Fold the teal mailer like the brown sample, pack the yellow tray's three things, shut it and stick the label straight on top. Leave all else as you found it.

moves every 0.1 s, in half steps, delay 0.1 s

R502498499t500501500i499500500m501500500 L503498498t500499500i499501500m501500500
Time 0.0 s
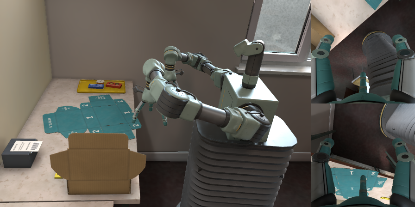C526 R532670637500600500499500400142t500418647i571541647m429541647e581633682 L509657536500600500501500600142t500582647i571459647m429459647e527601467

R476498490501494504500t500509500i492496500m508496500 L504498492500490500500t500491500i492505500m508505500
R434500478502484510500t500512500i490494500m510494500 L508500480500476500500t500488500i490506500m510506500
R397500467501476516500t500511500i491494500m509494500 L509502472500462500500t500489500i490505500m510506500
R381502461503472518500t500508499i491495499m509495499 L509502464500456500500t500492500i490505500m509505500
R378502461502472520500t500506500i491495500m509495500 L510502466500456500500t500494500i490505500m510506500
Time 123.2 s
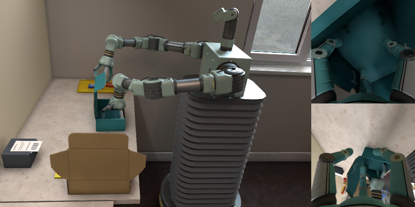C526 R429668652483593468596509475055t500464647i531518647m469518646e505615695 L460700595487599498402487486110t500561647i555470646m444468646e511624544

R491530428502490492500t500501500i499500500m500500501 Lm518508502
R508514414t500503500i495498499m503498500 Li491495502
R533502428499510496500t500499501i502501501m498501501 Lm517508501
R559498459498522494500
R573498483497526492500 Li492496502
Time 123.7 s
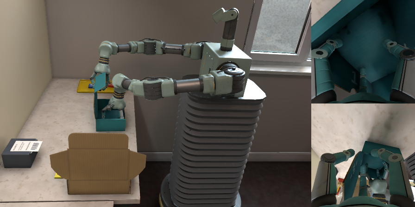C526 R431672638488594468597504476047t500468646i527516646m472516646e502617685 L459700595487599498402487486104t500561647i554469647m450471647e511624543

R577498485497522492500 Li492496501m510504501
R569498467498516497500 Lm507502501
R558496447498512501500 Li491496501m504501501
R540494431497518507500t500505499 Lm502500502
R524494425494526509500t500505499 Li490496502m501499502
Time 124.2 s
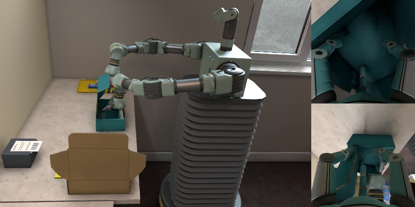C526 R446672632485594469592502461052t500464647i528516647m472516646e506619697 L459700595486599498402486487101t500561647i554469646m455474646e511624543

R506496425492534513500t500505499e495530475 Lm500498502
R494498431489536515500t500505499e493534469 Lm499498502
R483498437487538516500t500505499e492528467 Li491497501m498497501
R472498439486538515500t500505499e490522461 Lm497497501
R461500444488540511500t500504499e486524444 Li492498501m496497501
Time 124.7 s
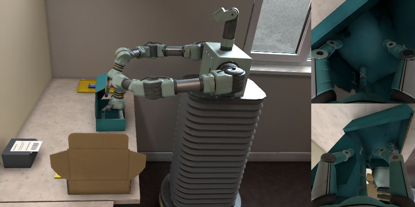C526 R445672617467589469578507438049t500468647i528516647m472516646e505624693 L459700594486599498402486486102t500561647i552468647m453473647e511624543

R452502448490540510500e484522435 Lm495496501
R462502463492530506500e487512450 Lm495495501
Rt500499500e493506473 Li494498502m494495501
R492500496498506501500 Li494499502m493494501
R497498499t500498500 Li495499502m493494501
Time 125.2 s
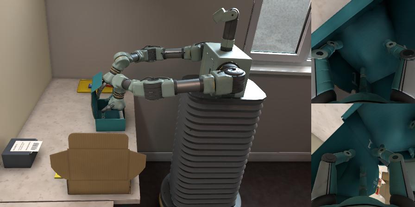C526 R438672609456585472561506421047t500470646i528516647m472516646e503628683 L459700594486599498402486486102t500561647i551468646m451472647e511624543

Rt500497501 Lm492493501
R501498502501498502500 Li496500502m491493500
R514498513504488499500t500496501 Lm490492500
R528498529507474495500t500496501 Lm489492500
R540498543509464492500t500496501 Li497501501
R540498550510460490500 Li498501501m488491499
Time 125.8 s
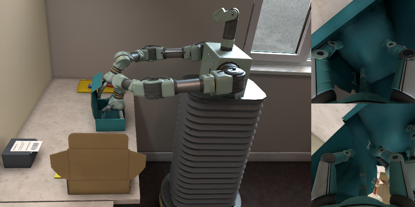C526 R440672610458586471566507425049t500468646i528516647m472516646e503627686 L459700594486599498402486486102t500561647i550468647m451472647e511624543

R534498552511460488500 Lm487491499
R522498553511462485500 Li499501502m486490499
R513498557511462485500 Li499502502
R507500563511462485500 Li500502502m485489498
R524502559509470489500t500501500 Lm484489498
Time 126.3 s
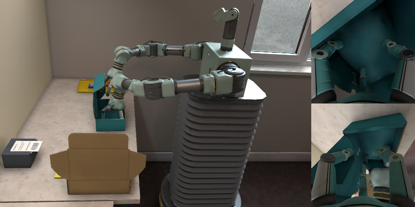C526 R447671622476592469586505449051t500466647i528516647m472516646e506622695 L459700594486599498402486485102t500561647i550468647m451472647e511624543

R551500552507478493500 Li501502502m483489498
R578500538
R589498530 Li500502501m489492498
R570500517 Li500502501m492494498
R537500508 Lm496496499
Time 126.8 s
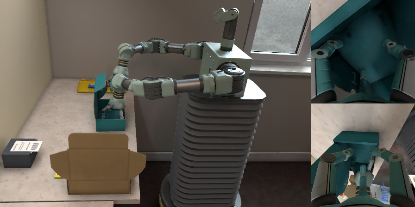C526 R462672634485594470593503463050t500466647i528516647m472516646e512620709 L459700594487599498402487485112t500561647i553470647m439465646e511624544

Lm499498500
Lm502500501
Lm504501501
Li499500502m506502501
R501498497 Lm507503502
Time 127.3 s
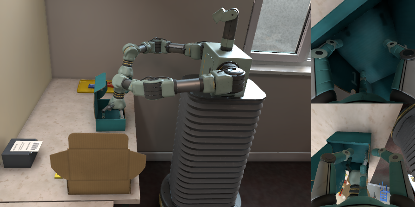C526 R464672634485594470593503463050t500466647i528516647m472516646e513621709 L460700594487599497402487485113t500561647i553470646m438464645e511624544

L504514495t500496500i492503501m509505502
L503470493t500491500i488505501m514508502
L501424494502498506500
L499380498t500494500i489505500m512507501
L507368493503494505500t500497500i490505500m511506500
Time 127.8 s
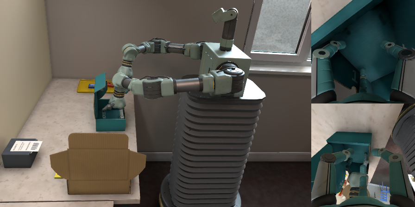C526 R464672634486594470593502463050t500466647i528516647m472516646e513621709 L459696594486599497402486485094t500554647i545474647m449470647e511621542

L514384471508488504500t500497500i490506500m510506500
L522412444513480505500t500495500i489506500m510506500
L528446417520472508500t500492500i495503500m510506500
R501498487504496502500t500496500i505503500m496503500 L530470399525468507500t500488500i495503500m510506500
R506496467515490507500 L529484385526468506500t500488500m504503500
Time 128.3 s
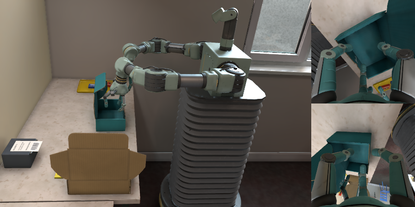C526 R464672634486594470593502463050t500466647i528516647m472516646e513620710 L462673586482598503405483473068t500547647i532482647m463479647e514608527

R510494444522486511500 L524488376526474502500t500493500m505503500
R512492433529482514500m498501500 L516490369524482500500t500495500
R505496433532482514500 L501494372522488497500t500496499i493504498m507504498
R483508441534482513500 L472498383519492496500t500498500i499500500m502501500
R457522452531482510500 L440502403515494497500t500499500i501500500
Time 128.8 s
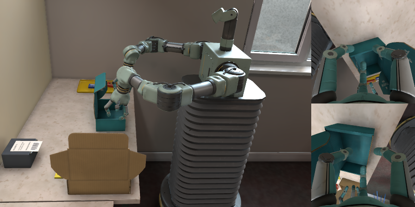C526 R465671624481597484596515475060t500463647i533519647m467519646e506615697 L466671559478596518412489453051t500534647i528484647m471484646e528612498

R428536467528484505500 L410504423512496499500
R425538479523486501500 L409506449m499499500
R450526491 L440502473504500502500
R482510498506496501500 L477498492
hold
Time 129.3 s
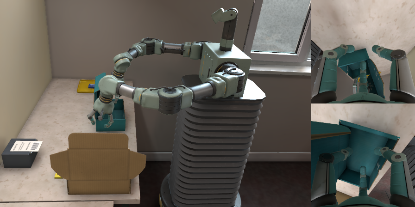C526 R451679616479598502597521490060t500463647i533519647m467519646e499613676 L448672543479594527414495450050t500533646i529484647m472484646e527615500

L504494502498500501500
hold
hold
L501500502
R501498502
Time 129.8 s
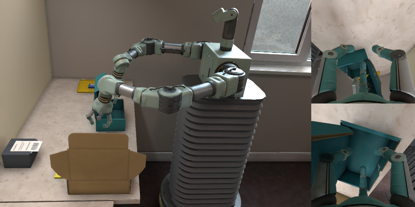C526 R452679617478598502597522490060t500463647i533519647m467519646e499613676 L448672543479594526414494450050t500533646i529484647m471483646e527615500

hold
R503496505 L504498502
L503498505
hold
hold
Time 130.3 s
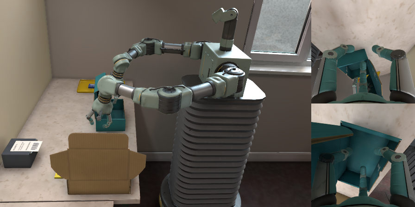C526 R452678617478598502597522490060t500463647i533519647m467519646e500613677 L448672543479594526414494450050t500533646i529484647m471483646e527615500

hold
R503502501
R503532501
R504566499 L499496506
R503590501 L487498524
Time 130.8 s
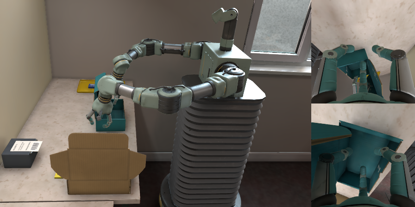C526 R452682617478598502597522490060t500463647i533519647m467519646e500614677 L448672543479594526414494450050t500533646i529484647m471483646e527615500

R503592501 L473498545
R501576502 L472498565
R504558502 L481498574
R503544501 L490496577
R503538501 L498496574500496500500
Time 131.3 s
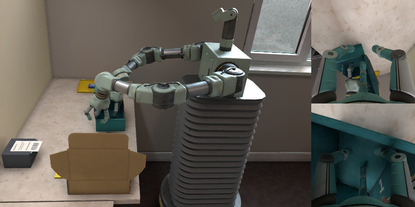C526 R451700617478598502597522490060t500463647i534519646m468519646e501627674 L443672556479594526413494450050t500533646i529484647m471483646e520615511

R503530501 L521496561503486498500
Ri498501501 L545500547505476494500
Rm498502502 L560502537507474493500
Ri497503502m498503502 L563502542505478494500t500499500
Ri497504503 L550500555502486499500
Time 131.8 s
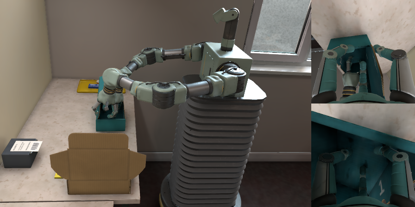C526 R452700616479598502597521490059t500463647i535517645m469517645e501627673 L451672566478594526421498439052t500536647i529484647m471483646e520616511

Ri496504503m497503503 L535496571499488503500t500495499
Ri495504503m496503503 L512494580500482507500
Ri494504503m496504503 L494494579504472512500t500494499
Rm495504503 L477496569506466515500
Ri494505503 L469498561505464518500t500495499
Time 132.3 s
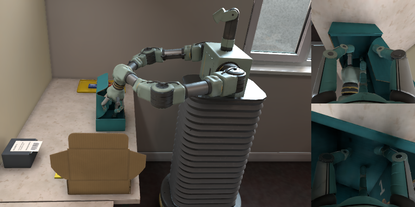C526 R452700616479598502597521490059t500463647i535518646m469518646e501627673 L456672581469593522432495426051t500535647i529484647m471483646e519617513

R502530503m495504503 L460498552505462518500t500495499
L451500546507460517500
L441502538507460514500
Ri495505502 L438502531506462513500t500498499
Ri495505502 L458502520503474508500
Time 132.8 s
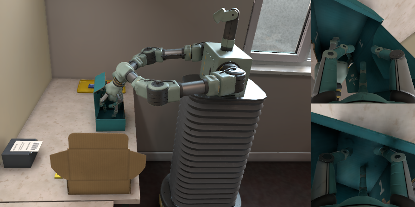C526 R452700617479598502597521490059t500463647i533518647m468518647e501627673 L444672592452586514461493408048t500530646i529484647m471483646e514621527

Rm495505502 L479500508502486503500t500501500
L493500500501496502500
Ri495505501 Lt500503501
hold
L502498496500502500500t500504501
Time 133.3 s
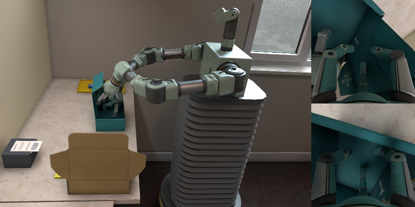C526 R452700617479598502597521490059t500463647i533519647m467519647e501627673 L441672593449585512467493406048t500529646i529484647m471483646e513621530

Ri495505501 L522498490498514497500t500505501
L542498480495528493500t500505501
Ri495505501 L553498471493538490500
Rm495504502 L552498466494540487500t500503501
L546498461493540483500
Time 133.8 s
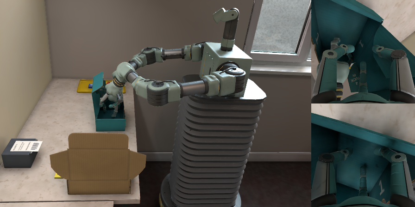C526 R451700617479598502597521490060t500463647i533519646m467519646e501627673 L448671589455588517452492413051t500534647i529484647m471483646e515620523

L538498457494538480500
L531498449494538480500t500500501
L529500443496536483500t500499500
L547502455496530488500t500498499
L568502472497520492500
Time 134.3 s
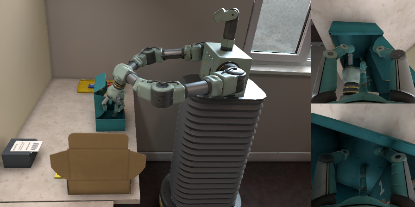C526 R451700617479598502597521491060t500463647i533519646m467519646e501627673 L459672578474594524427497432051t500534647i529484647m471483646e520616511

L589500492
L592498502
L565500506
L529500504
Rm494504503
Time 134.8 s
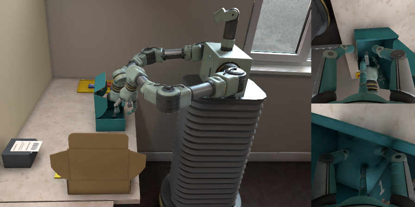C526 R451700617479598502597521491060t500463647i533519646m467519646e501627673 L475672577476594524424497435050t500533646i529484647m471483646e525616503

hold
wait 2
Ri494505502
L497500499
L494500499
Rm493505502
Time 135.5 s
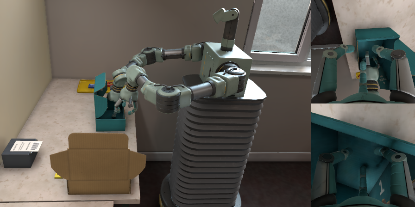C526 R451700617479598502597521491060t500463647i533519647m467519647e501627674 L474672577476594524424497435050t500533646i529484647m471483646e525616503

hold
L500500500
hold
R504528499t500497499i497506501m491506501
R505494497t500489499i506511501m483511500
R506452491t500481500i516517501m473516499
R508410487i520518500m471517498
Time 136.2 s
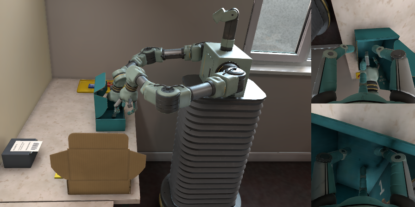C526 R452698616479598502597521491082t500452646i537528648m454527647e500626673 L473672577477594524424497435050t500533646i529484647m471483646e525616503

R512380489i514506498m489506498 L506496501500502500500
R541390496i505497499m504497500
R569414505i501494499m509494501 L506496501
R593442518m507495501
R602460531501504497500i499497500
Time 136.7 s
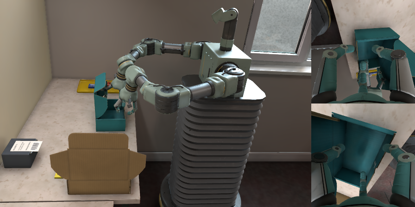C526 R462677616477597502597523490101t500443647i550530647m448530646e500612680 L474672577477594524423497436050t500533646i529484647m471483646e525616503

R600466550499510491500m502499500
R592466565497518485500
R585464577496524483500
R583462581495524482500
R581462582496524481500
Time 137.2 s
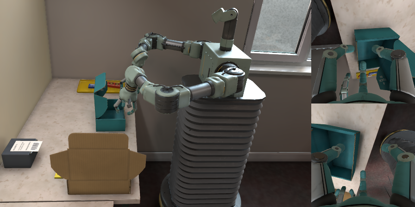C526 R482670630486599502596514477099t500443647i549529647m450529646e506608697 L474672577477594524423498436050t500533646i529484647m471483646e525616503

R581462582496524481500
R581464582497524482500
R579464579496524483500
R556474556498518487500
hold
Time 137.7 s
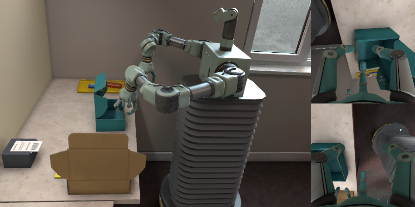C526 R499663646498600500592502461099t500443647i549529647m450529646e514606713 L474672577477594524423498436050t500533646i529484647m471483646e525616503

R508496504501502497500
hold
L502498499
hold
hold
